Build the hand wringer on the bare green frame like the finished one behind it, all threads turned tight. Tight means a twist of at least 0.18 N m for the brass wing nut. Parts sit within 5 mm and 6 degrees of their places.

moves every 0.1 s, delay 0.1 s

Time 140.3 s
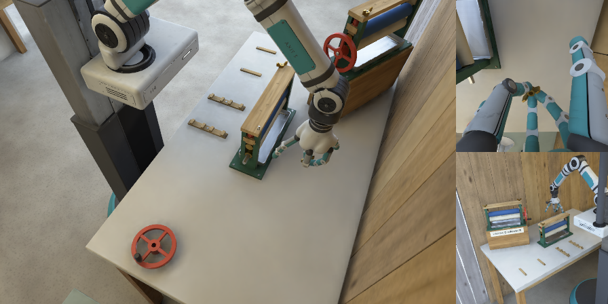C554 R557683383500600500527500404009t500487646i594470644m507509645r493511647l411471645e484555416

R482478510500468500500
R479480512500468500500
R475483514500469500500
R472486515500469500500
R470488517500469501500
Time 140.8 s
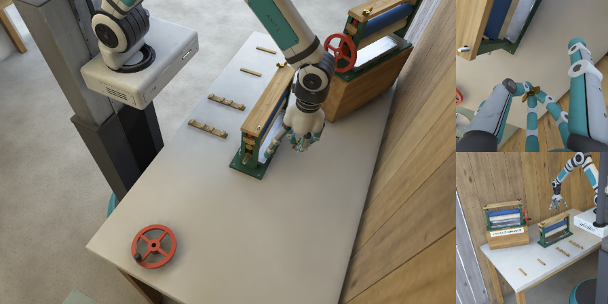C554 R545673389501600500576499435009t500487646i593470644m507509645r493511647l411471645e473545421

R469489518500469501500
R469490518500469500500
R468490518500469500500
R469490518500470501500
R471491517500473501500i501500499m493489493r507481488
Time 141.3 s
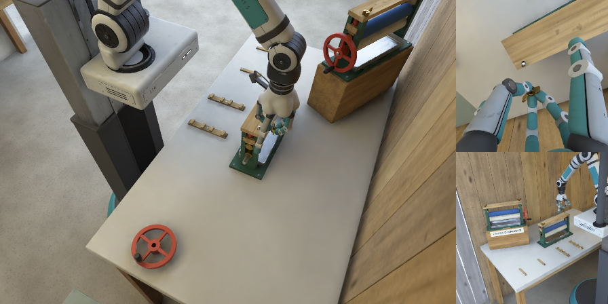C554 R529668399501600499599499486009t500487646i593470644m507509645r493511647l411471645e459536429

R477498513500480500500
R484504508500488500500
R491505504501495501500t499517490i498501501m495491495r506483490
Rt499514492i497501501m496494496r505486492
Rt499514492
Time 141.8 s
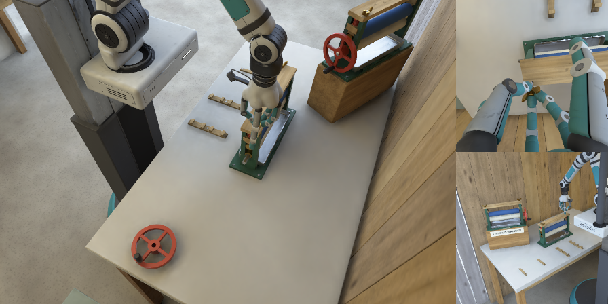C554 R522669403500600500600500507009t500486647i592470644m507509646r492510647l411471645e455534431

R499499499500500500500i498501501
Rt499515491i498500501
R499502500498500499500
R499504501497500498500
R499506501
R499506501
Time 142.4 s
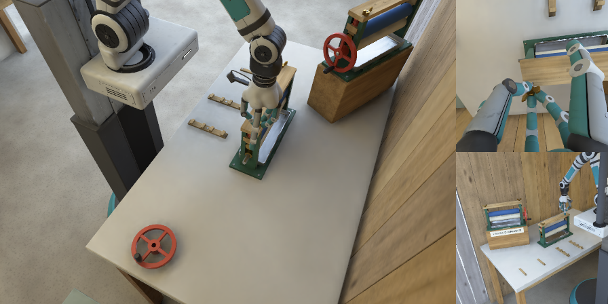C554 R522670403502600497600499507010t500486647i589471645m507510646r492510647l411471645e455535431

R499504500
hold
hold
R498499500
Rt499515491m497494496
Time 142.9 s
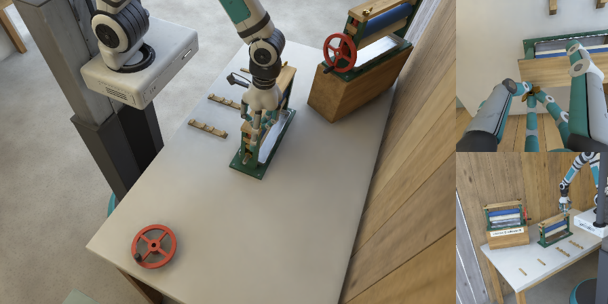C554 R522672404502600497600499507010t500486647i589471645m507510646r492510647l411471645e456535431

hold
R499501500500505500500
R499503500500513500500
R499504499500525500500
R499503499500538500500
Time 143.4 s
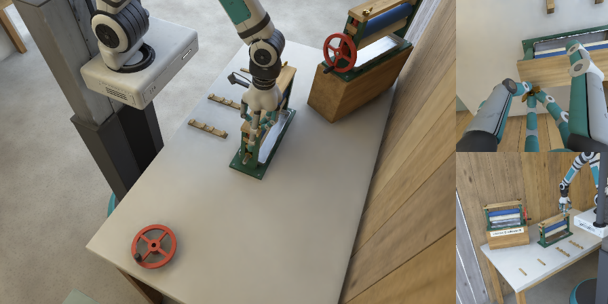C554 R522673404501600497600499494010t500486647i589471645m507510646r492510647l411471645e457535430

R499501499500544500500t499508496m499497498r503492496
R499499499500542500500t500499500m499500500r500499500
R499499500500531500500m500501500r499500500
R499500500500515499500t500499500m500501500r499500500
Rr499500499
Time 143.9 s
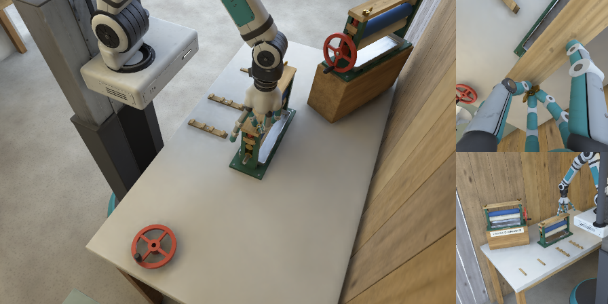C554 R523673403499600497575499434013t500485647i589471645m508510646r492512648l411471645e459536430

Rt500499500m501501500r499500500
Rt500495500i502500499m503504500r496503499l498499499
Rt500498499i511497494m501501500r498501499l489497494
R503498501501499500500t500497500m502503501r497503499
R508496502503497499500t500496500i513496492m504505501r497505500l487496492
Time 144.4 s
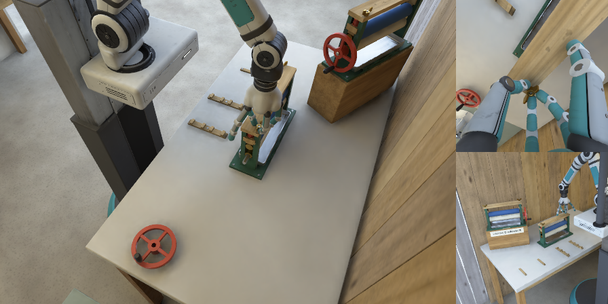C554 R523673403499600497575498433019t500482646i594470643m509513646r489514647l406469643e459536430

R515497499503494499500t500492500i512496491m506508500r495507500l488496492
R520498494502492500500t500491500i512496491m507509500r495508500l489496492
R518499486500492500500i509497493m505507500l492497493
R510499479500492500500t500498499i506498495l495498496
R498500479500492499500l497499497
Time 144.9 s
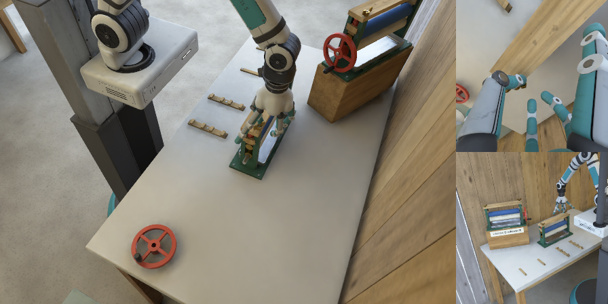C554 R531673401500600500582500443041t500469647i611464631m516522646r484522646l390464632e464539427

R485500482500491500500t500502499
R478499494500491500500
R477499507500491500500i501500499
R485500518500491500500
R496500524500491500500t500496501
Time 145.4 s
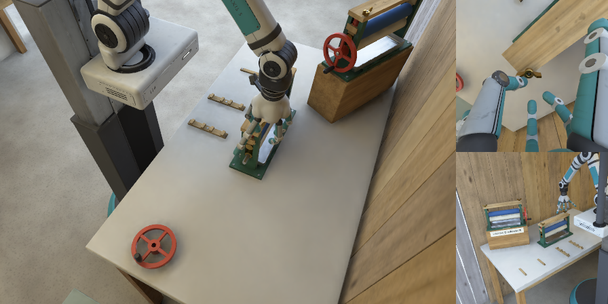C554 R525672397500600500590500455039t500474645i612464629m517523646r483523647l387463629e460537427

R508500520499491500500
R517500514500491500500t500497501
R520500502500492500500
R518499490500492499500
R508499483500492499500t500503500
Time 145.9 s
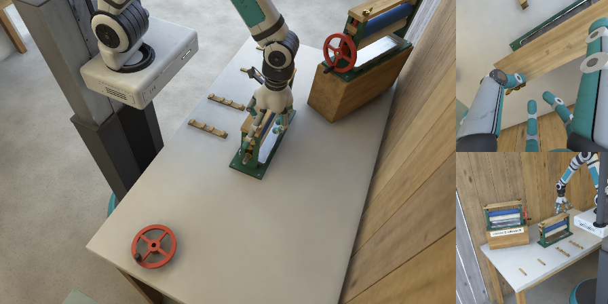C554 R532673404500600500596500471044t500467648i613464629m517523646r483523647l387463629e464539428

R497499480500492500500t500504499
R485499482500491500500t500503499
R478499492500491500500t500501500
R477500506500491500500
R482500517500491500500
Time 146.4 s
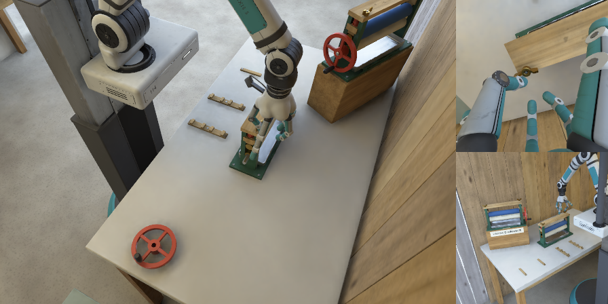C554 R528673398500600500599500485039t500475645i613464629m517523646r483523647l387463629e461537427

R493500522500492500500t500496502
R506499522500492500500
R515499515500492500500t500497501
R521499504500492500500
R517499492501492499500
